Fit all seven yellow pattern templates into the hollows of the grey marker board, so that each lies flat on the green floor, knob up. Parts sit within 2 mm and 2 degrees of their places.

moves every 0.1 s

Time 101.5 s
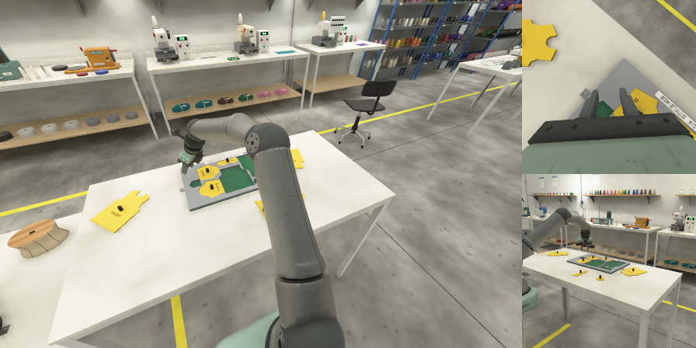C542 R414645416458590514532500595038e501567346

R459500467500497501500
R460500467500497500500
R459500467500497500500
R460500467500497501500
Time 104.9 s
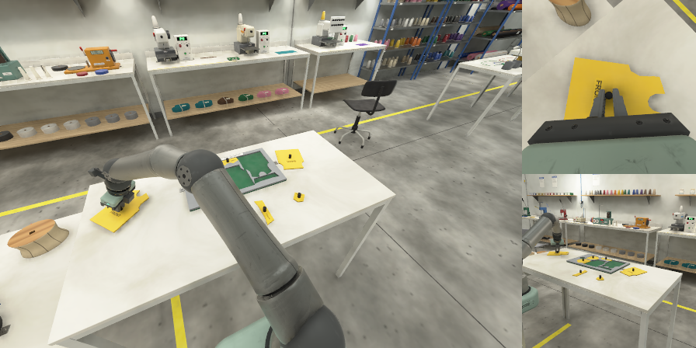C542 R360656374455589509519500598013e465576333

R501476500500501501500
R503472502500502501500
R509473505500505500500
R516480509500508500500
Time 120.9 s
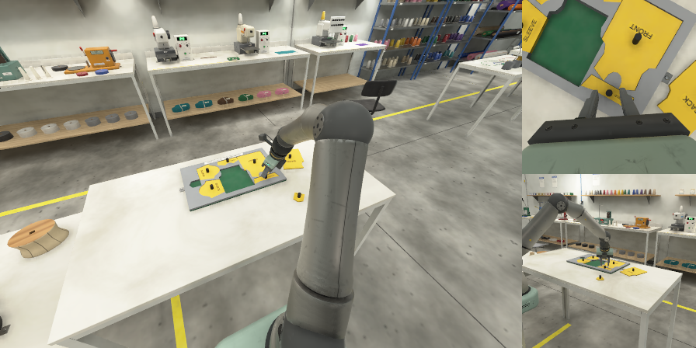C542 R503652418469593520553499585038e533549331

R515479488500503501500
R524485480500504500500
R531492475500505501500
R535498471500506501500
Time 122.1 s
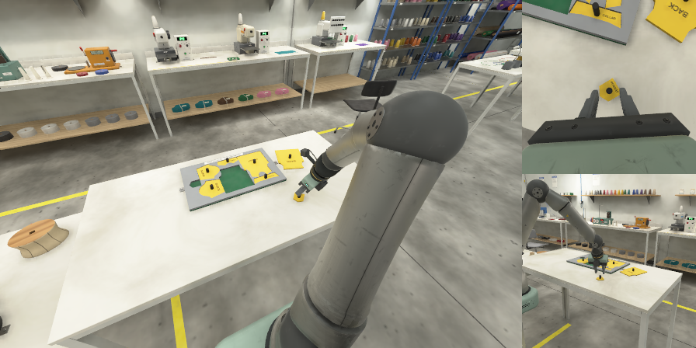C542 R537650390471592528569499572038e544536306

R501504500
hold
hold
hold
R498506502
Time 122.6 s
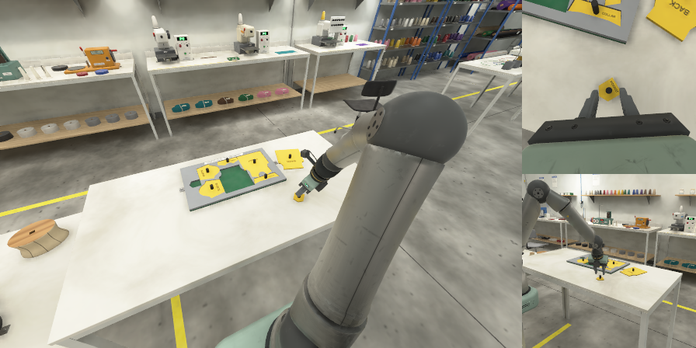C542 R537651390472592528569500572038e545536307

R496512503
R496514503
R497513502
R499510502
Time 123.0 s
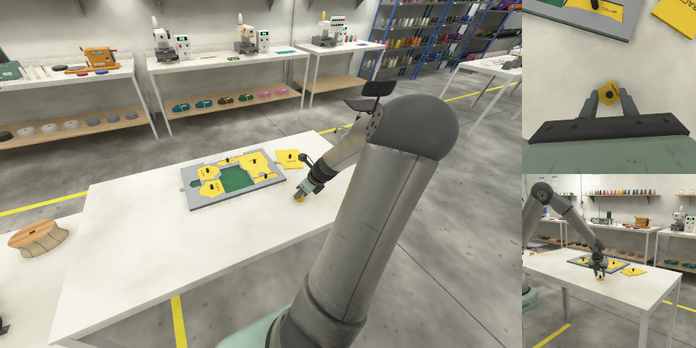C542 R536657391472592528569500572038e546539311

R500505501
R500502500
hold
hold
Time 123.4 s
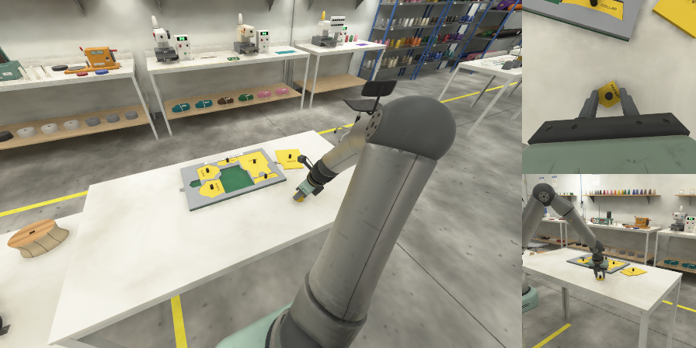C542 R536658391472592528569500572038e547540312

R500500500499500501462
hold
R500500500500500500500
hold
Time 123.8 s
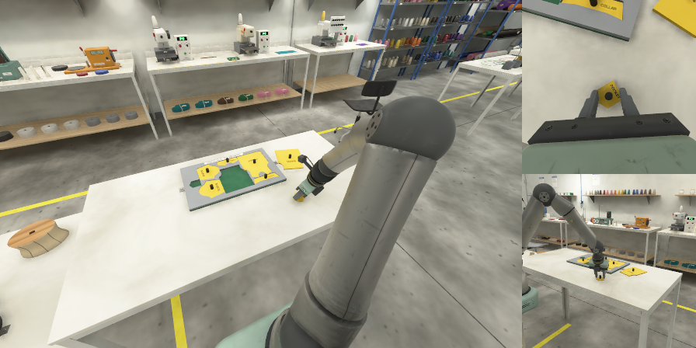C542 R536658391471592527569501572038e547540312

hold
hold
hold
hold
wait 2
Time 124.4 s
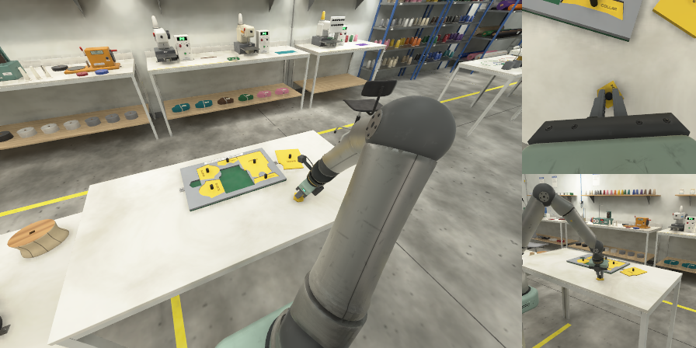C542 R536658391471592527569500572012e547540312

R500493500
R500484500
R499476500
R495472501500501500500
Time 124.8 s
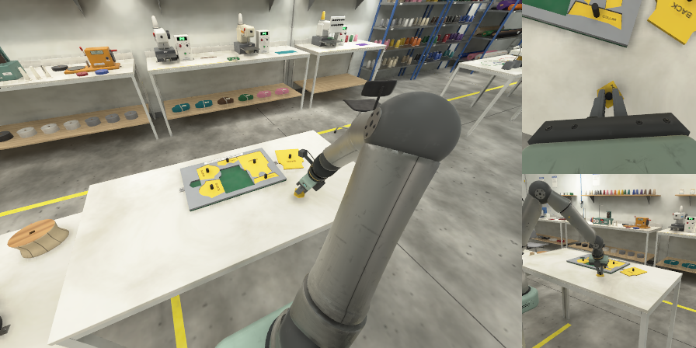C542 R535650391471592528570500572012e544537308

R486475502500503500500
R476482504500505500500
R463491506500508500500
R453497507500510500500
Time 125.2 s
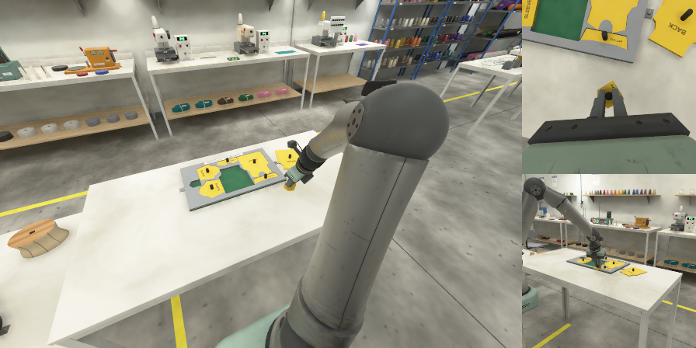C542 R522644393474592530576500565012e536533305

R448500508500511500500
R447500509500512500500
R446500509500512500500
R446499509501512500500
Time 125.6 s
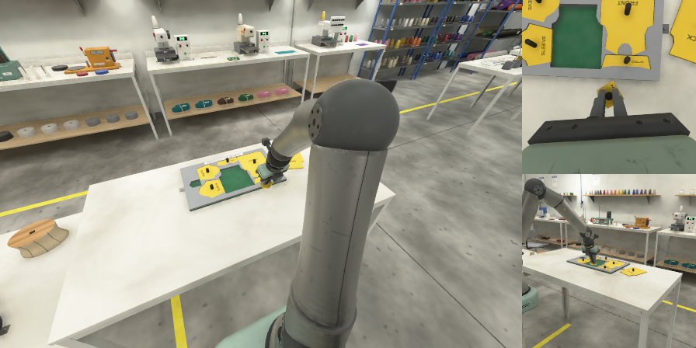C542 R499644397480592534587500550012e524533307

R446499509501512501500
R446500509500512501500
R446500509500512500500
R446500508500512500500
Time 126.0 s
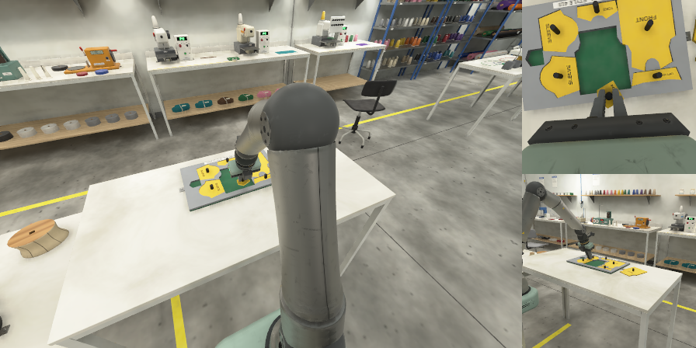C542 R475644401486592538594500534012e509535310

R445500508500512500500
R446500509500512500500
R445500508500512500500
R446500508501512500500
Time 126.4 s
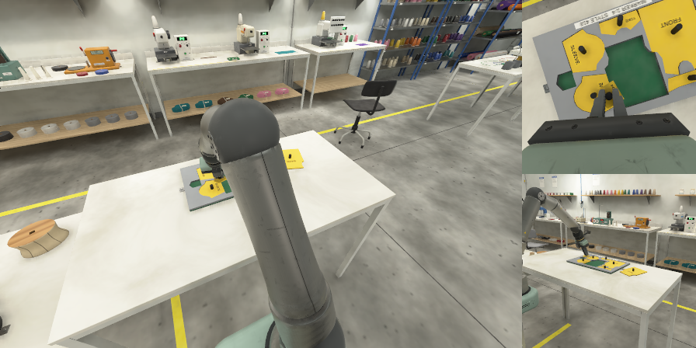C542 R451643405493592539599500516012e491541313

R446501508501512500500
R448501508500512500500
R455505507500510500500
R464510506501508501500
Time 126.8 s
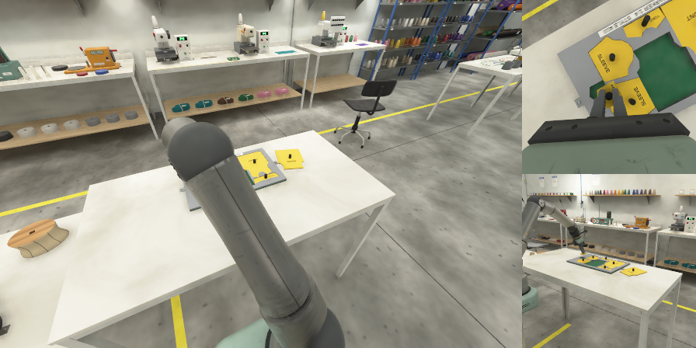C542 R430645408500592540600500499012e474550315

R478515504501505501500
R489519502500502500500
R496517501
R499512500
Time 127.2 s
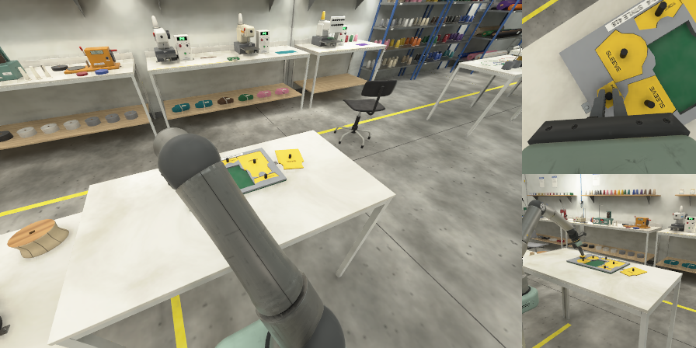C542 R425652409501592540600500496012e467557317

R500507500
hold
hold
hold
hold
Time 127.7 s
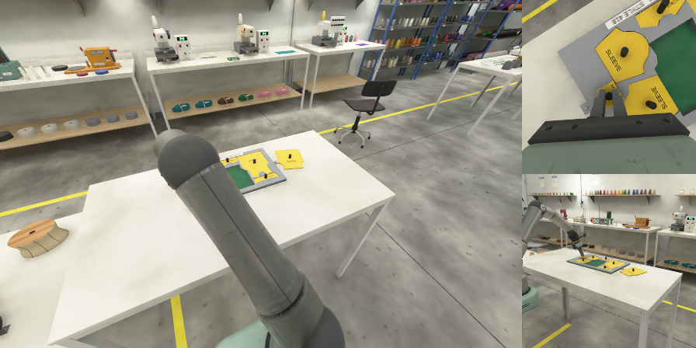C542 R425654409501592540600500496012e467557318

R501501500500501500500
R501503500
R500503500
R500503500
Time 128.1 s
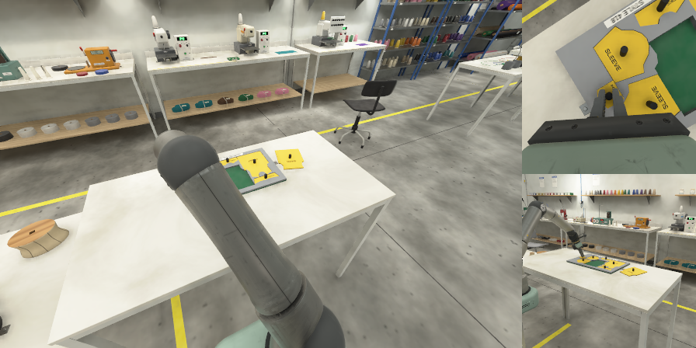C542 R425655409502592540600500495012e466558318

R500503500
R500504500
R500504500
R500504500
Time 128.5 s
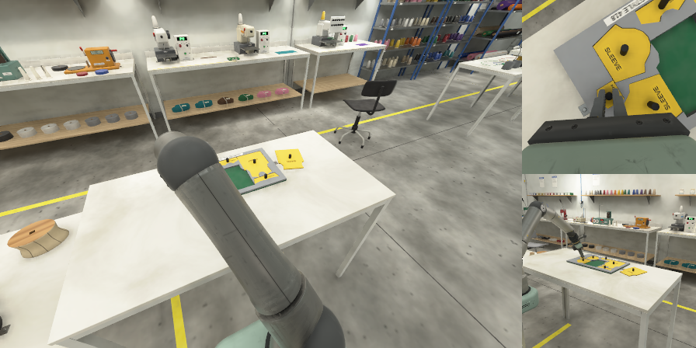C542 R425656409502592540600500495012e466559318

R500503500
hold
hold
R500501500500500500518
hold
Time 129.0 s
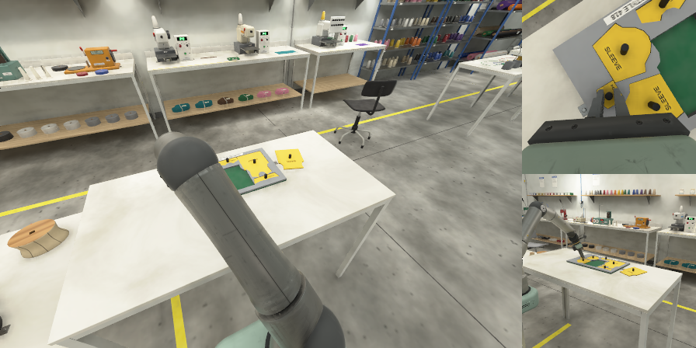C542 R425657409502592540600500495031e466559318

hold
hold
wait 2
R500494500500500500508
R501487500
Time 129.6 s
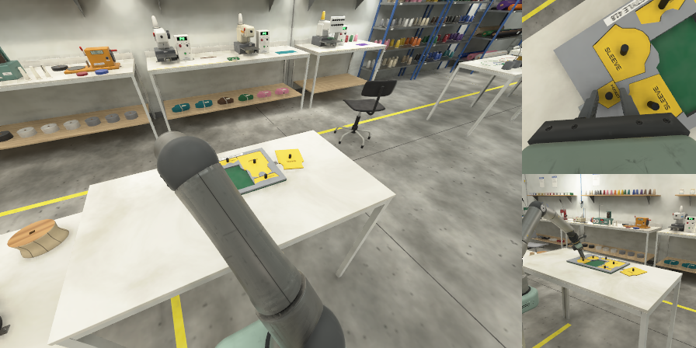C542 R425655409502592540600500495038e466558318

R505480502500501500500
R510477505500502500500
R519480509500505500500
R529485513500508500500
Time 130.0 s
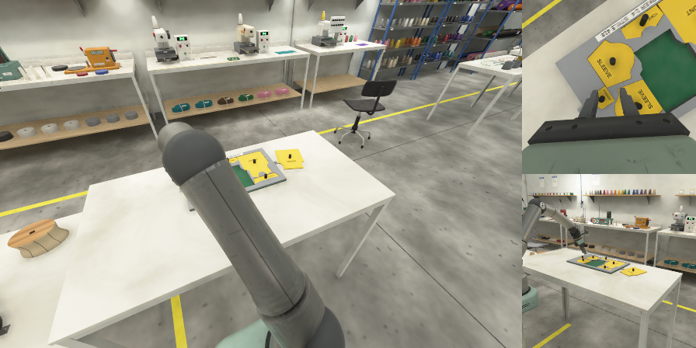C542 R430647411503592540600500491038e470555317

R538492517501510500500
R546497520501512499500
R547500521500512499500
R548501522500512500500
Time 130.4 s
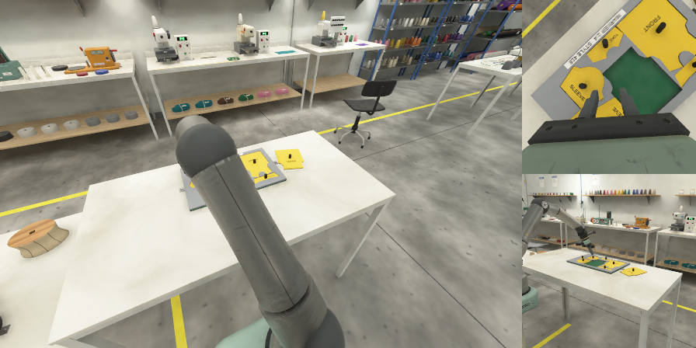C542 R449645420510591540597500475038e474554320

R548500521501513500500
R547500521501513500500
R547500521500512500500
R547500521500512499500
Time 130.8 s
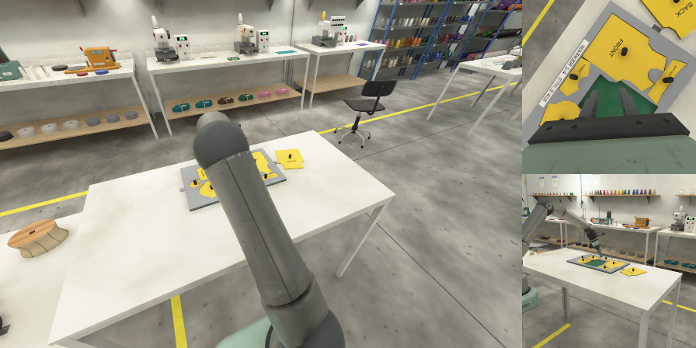C542 R473645430519591537589500455038e479555326

R547500521501512499500
R547501521501512500500
R548500521501513500500
R547499521501513499500
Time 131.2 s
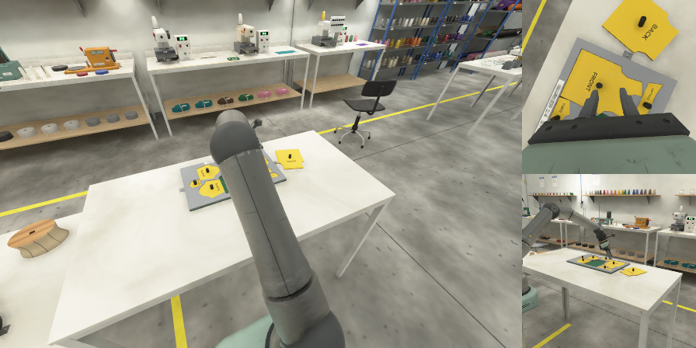C542 R491645438525590534580500440038e484560334

R546500521500512499500
R547500521500512500500
R548500522501512500500
R547501521501512499500
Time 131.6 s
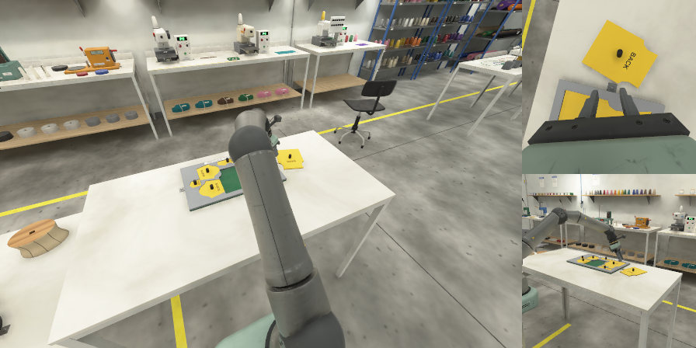C542 R515645449533590529566500425038e491567343

R545504520500512499500
R542506519500511500500
R534510515501508500500
R524512510501506499500
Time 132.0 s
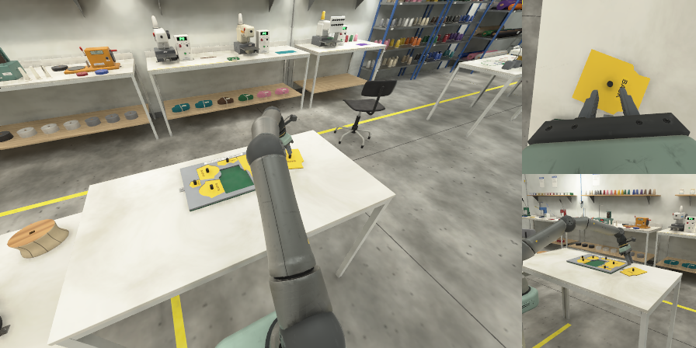C542 R531648456537590524554500416038e500578353

R512510506
R505507503500501500500
R501504501
R500502500
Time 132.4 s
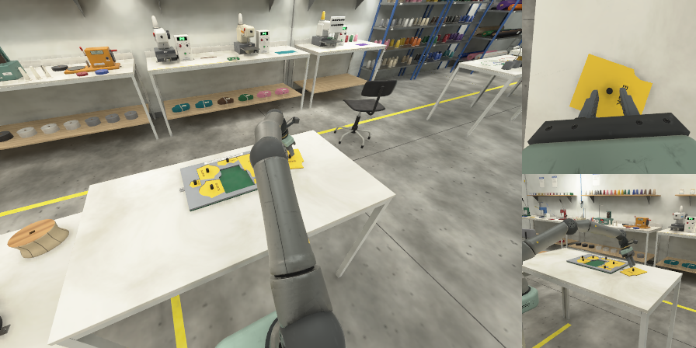C542 R534651457538590523552500415038e502582355

hold
hold
R502505502
R503511503
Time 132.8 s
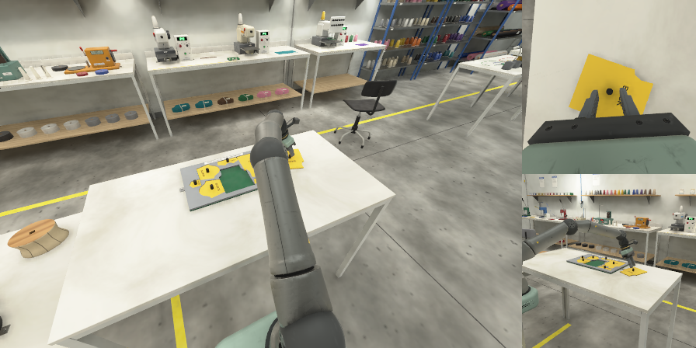C542 R534653457538590523552500415038e502582355

R504514503
R503513502501500500500
R502510501
R500505500
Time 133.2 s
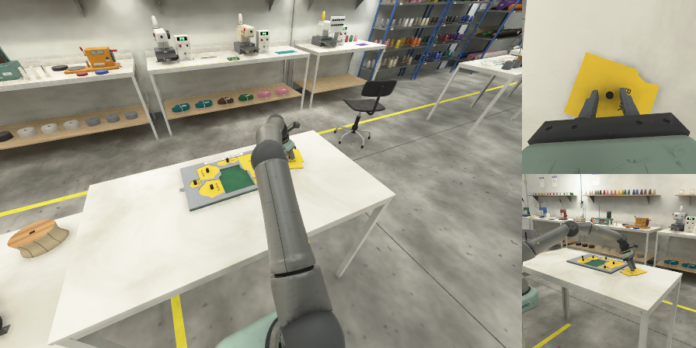C542 R535658458538590523552500415038e503585357

R500502500
hold
R500500500500500500461
hold
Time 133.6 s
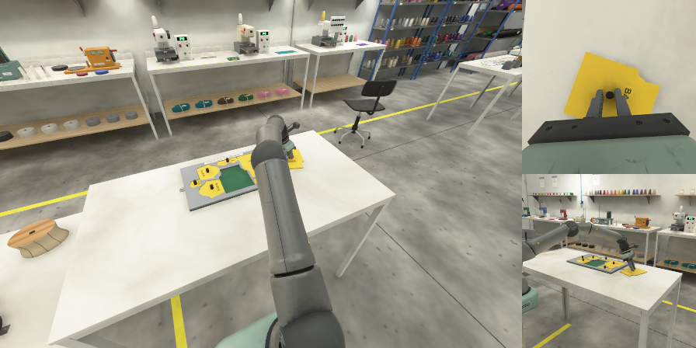C542 R535658458538590524552501415013e503585357

hold
hold
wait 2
R500493500
R500484500
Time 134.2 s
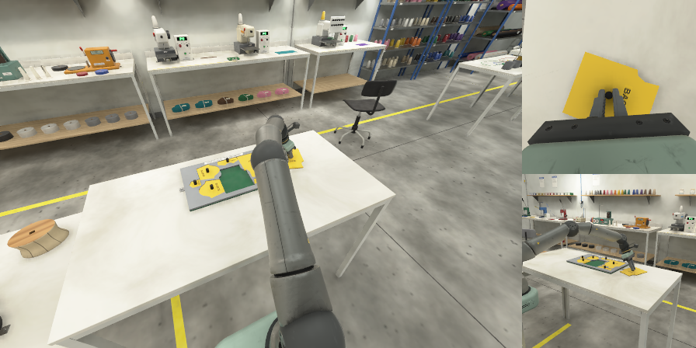C542 R535657458538590523552500415013e503585356

R500475500
R499471499500498500500
R496474497500494500500
R492480495500489500500
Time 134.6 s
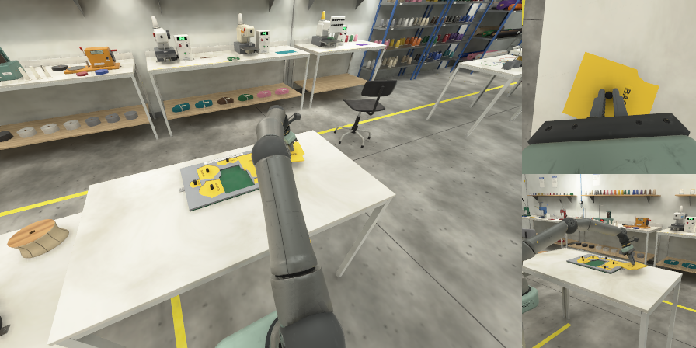C542 R534646457536590525556501417013e503579354

R488489493500483500500
R486496491500479500500
R484499491500477500500
R482500491500476500500
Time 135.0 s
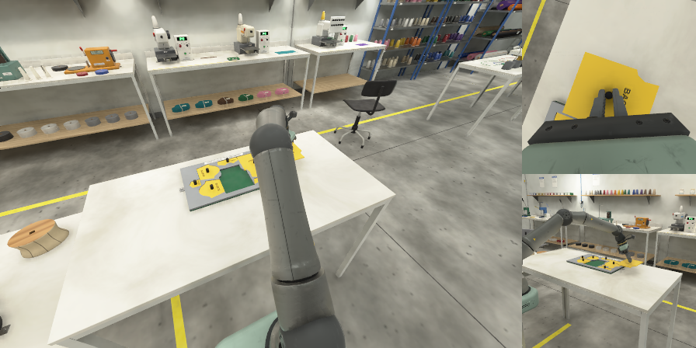C542 R528643454527590535578501437013e503567347

R483500490500476500500
R483499489500476500500
R484499490500476500500
R483500490499476500500
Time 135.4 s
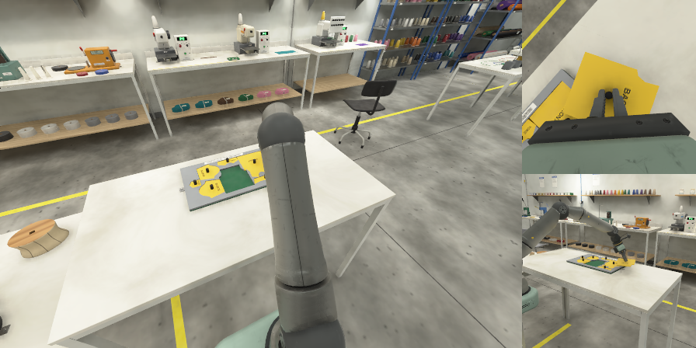C542 R521643450513589543595500470013e508558341

R483500490499475500500
R483499490500475500500
R484499490500476501500
R483500489500476501500
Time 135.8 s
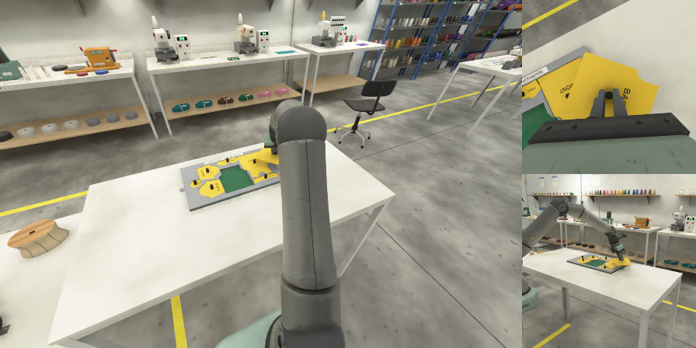C542 R513643445497590544600500507013e517553337

R483499490500475500500
R483499490500475500500
R484500490500476500500
R484501489500476500500
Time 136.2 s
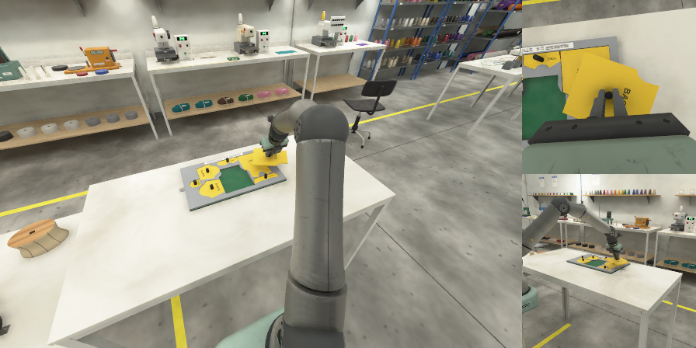C542 R506643441481590540590500544013e526552336

R483500489500475501500
R483500490500475501500
R484499490500476500500
R483500490500476500500
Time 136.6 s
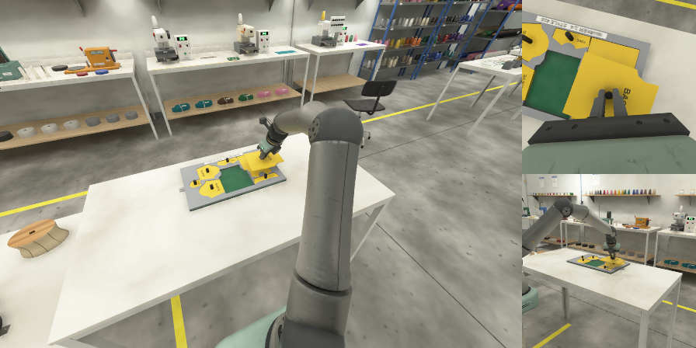C542 R498643436467589530568500574013e534555337

R484500490500476500500
R484500490500476500500
R483500490499476500500
R483500490499475500500
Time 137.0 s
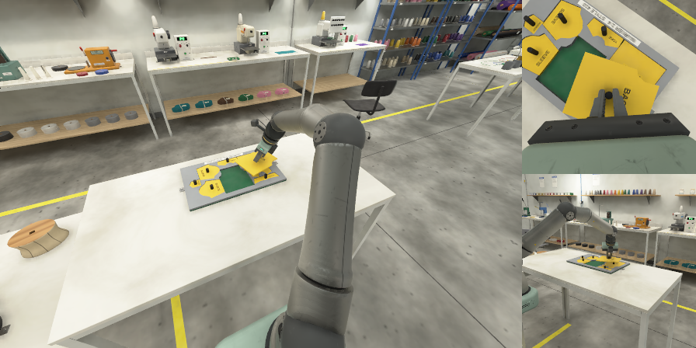C542 R492643432459590518540500591013e537559341

R483500489500475501500
R483499489500476501500
R484499490500476500500
R483500490500476500500
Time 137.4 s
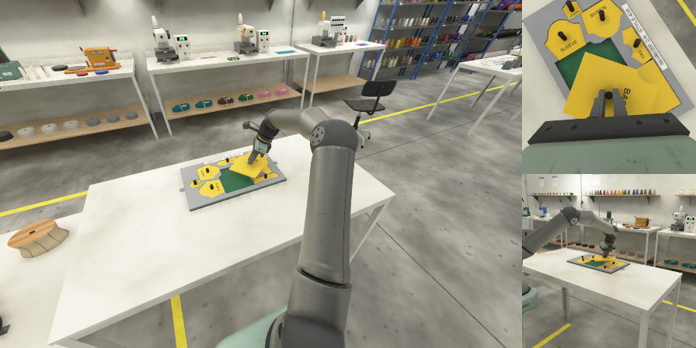C542 R484643427455589499499501600013e537565345

R484500489500476500500
R484500489500476500500
R483500490500476500500
R484500490500476500500
